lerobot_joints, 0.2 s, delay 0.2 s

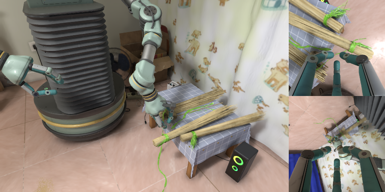R joints 39 51 -52 111 -106 63 92, 449 -120 529, 13 76 -64, -40 63 67, 36, tips 0 -26 147, 22 13 147, -22 13 147. L joints 63 17 -108 55 -145 76 0, 582 245 297, 19 35 -92, 81 -58 -6, 19, tips 0 17 146, 15 -9 146, -15 -9 146. Torso joints 25. Camera 1063 -102 834, -74 38 -56, 47 88 -2
{"right_j1.pos": 39.1, "right_j2.pos": 51.4, "right_j3.pos": -51.7, "right_j4.pos": 111.3, "right_j5.pos": -105.9, "right_j6.pos": 63.3, "right_j7.pos": 92.0, "right_grip.pos": 25, "right_thumb_x.pos": 0.0, "right_thumb_y.pos": -26.0, "right_thumb_z.pos": 146.9, "right_index_x.pos": 22.4, "right_index_y.pos": 13.1, "right_index_z.pos": 146.9, "right_middle_x.pos": -22.4, "right_middle_y.pos": 13.1, "right_middle_z.pos": 146.9, "left_j1.pos": 63.1, "left_j2.pos": 17.5, "left_j3.pos": -107.7, "left_j4.pos": 55.2, "left_j5.pos": -145.2, "left_j6.pos": 75.5, "left_j7.pos": 0.2, "left_grip.pos": 13, "left_thumb_x.pos": 0.0, "left_thumb_y.pos": 16.8, "left_thumb_z.pos": 146.0, "left_index_x.pos": 15.3, "left_index_y.pos": -8.7, "left_index_z.pos": 145.5, "left_middle_x.pos": -15.1, "left_middle_y.pos": -8.8, "left_middle_z.pos": 145.7, "t1.pos": 24.8}

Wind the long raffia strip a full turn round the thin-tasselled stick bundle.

{"right_j1.pos": 39.1, "right_j2.pos": 51.4, "right_j3.pos": -51.7, "right_j4.pos": 111.3, "right_j5.pos": -105.9, "right_j6.pos": 63.3, "right_j7.pos": 92.0, "right_grip.pos": 26, "right_thumb_x.pos": 0.0, "right_thumb_y.pos": -26.3, "right_thumb_z.pos": 146.9, "right_index_x.pos": 22.6, "right_index_y.pos": 13.4, "right_index_z.pos": 147.0, "right_middle_x.pos": -22.6, "right_middle_y.pos": 13.4, "right_middle_z.pos": 147.0, "left_j1.pos": 61.8, "left_j2.pos": 9.1, "left_j3.pos": -120.9, "left_j4.pos": 47.7, "left_j5.pos": -149.1, "left_j6.pos": 78.8, "left_j7.pos": -17.1, "left_grip.pos": 16, "left_thumb_x.pos": 0.0, "left_thumb_y.pos": 18.8, "left_thumb_z.pos": 147.0, "left_index_x.pos": 16.5, "left_index_y.pos": -9.8, "left_index_z.pos": 146.2, "left_middle_x.pos": -17.0, "left_middle_y.pos": -9.6, "left_middle_z.pos": 146.3, "t1.pos": 24.8}
